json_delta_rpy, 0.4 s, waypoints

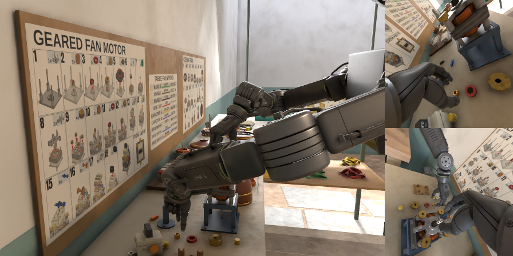R 474 -32 212, 5 5 -100, 71 70 6, 28, tips 13 18 104, 20 59 105, 5 59 105, -8 34 55, -18 33 50. L 569 89 54, 2 -5 -100, -34 94 -5, 37, tips 13 -15 104, 20 -64 106, 6 -64 106, -8 -34 54, -18 -33 49. Camera 385 840 453, 20 -96 -18, -98 -20 0

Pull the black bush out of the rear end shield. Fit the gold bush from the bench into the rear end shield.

{"right": {"position": {"x": 0.0, "y": -0.4, "z": 0.0}, "rotation": {"roll": 0.1, "pitch": 0.0, "yaw": 0.0}, "grip": 0.31, "thumb": {"thumb_x": 0.0, "thumb_y": 2.0, "thumb_z": -0.4}, "index": {"index_x": 0.0, "index_y": -0.5, "index_z": -0.4}, "middle": {"middle_x": 0.0, "middle_y": -0.5, "middle_z": -0.4}, "ring": {"ring_x": 0.2, "ring_y": -0.2, "ring_z": 0.3}, "little": {"little_x": 0.7, "little_y": 0.1, "little_z": 0.1}}, "left": {"position": {"x": 17.0, "y": 1.1, "z": 3.8}, "rotation": {"roll": -0.6, "pitch": 0.0, "yaw": 9.3}, "thumb": {"thumb_x": 0.1, "thumb_y": 0.5, "thumb_z": 0.0}, "index": {"index_x": 0.0, "index_y": -0.1, "index_z": 0.0}, "middle": {"middle_x": 0.0, "middle_y": 0.1, "middle_z": 0.0}, "ring": {"ring_x": 0.0, "ring_y": 1.0, "ring_z": 1.8}, "little": {"little_x": 0.1, "little_y": 0.0, "little_z": 0.4}}}
